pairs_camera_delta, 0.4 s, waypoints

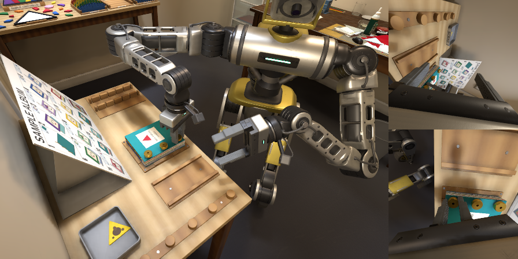R -52 23 727, -3 71 70, -53 58 -62, 23. L 67 54 577, -92 38 -2, -21 -55 -81, 110. Base. Camera 582, 4 -71 -70

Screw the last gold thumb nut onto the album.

R: grip=+15 | L: position x=+0 y=+0 z=+0 | base forward=+0 left=+0 turn_left=+0.0
